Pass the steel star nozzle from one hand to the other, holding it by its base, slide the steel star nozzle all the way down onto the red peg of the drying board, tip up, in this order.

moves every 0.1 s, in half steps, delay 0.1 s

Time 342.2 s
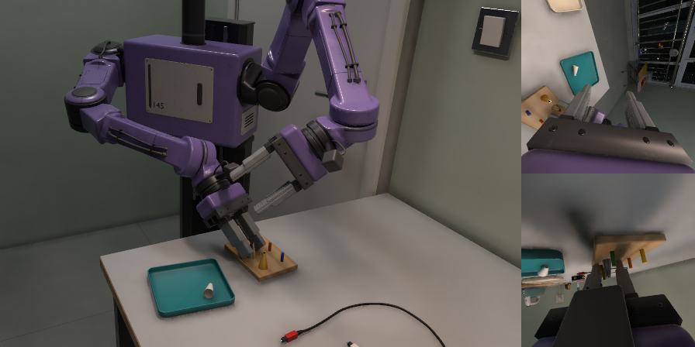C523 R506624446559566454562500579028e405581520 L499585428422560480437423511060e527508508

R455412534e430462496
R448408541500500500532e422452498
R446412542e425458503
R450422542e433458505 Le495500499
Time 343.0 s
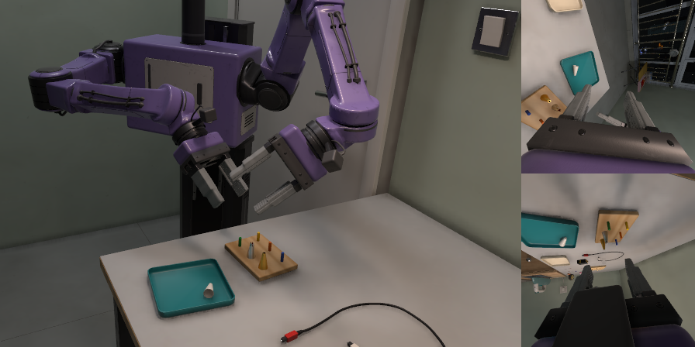C523 R493601456559566453562500578060e386570520 L499585428422560480437423511060e526508508

hold
hold
hold
hold
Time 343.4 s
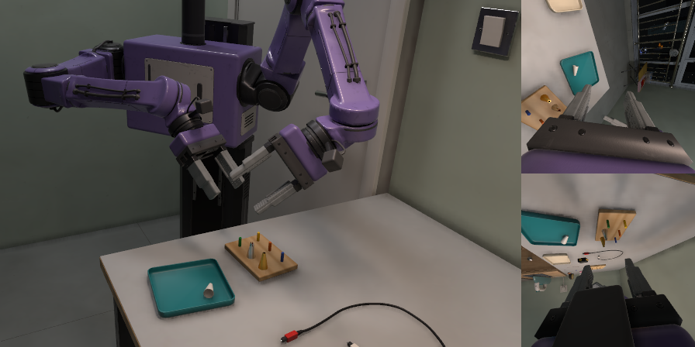C523 R492598458559566454562500579060e384568521 L499585428423560480437423511060e526508508

hold
hold
hold
hold
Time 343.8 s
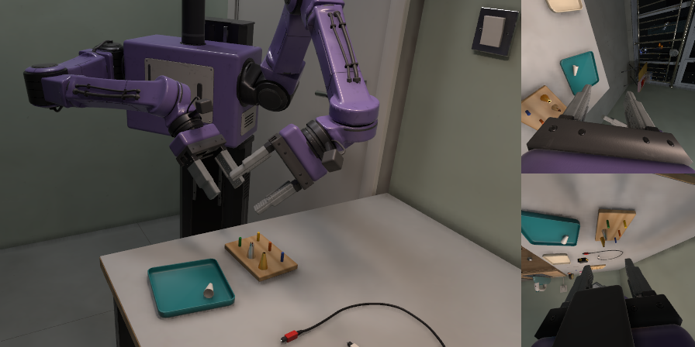C523 R492598458559566454562500579060e384568521 L499585428423560480437423511060e526508508

hold
hold
hold
hold
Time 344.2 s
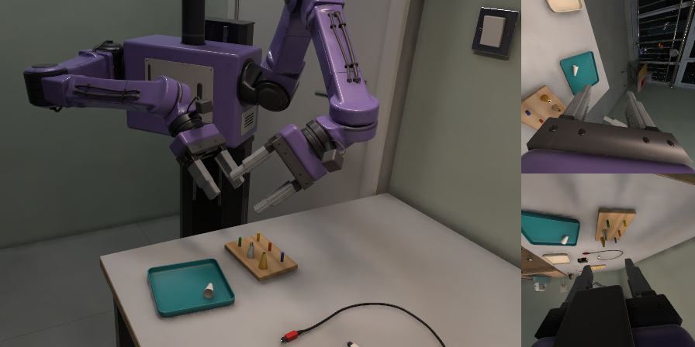C523 R492598458559566454562500579060e384568521 L499585428423560480437423511060e526508508

done
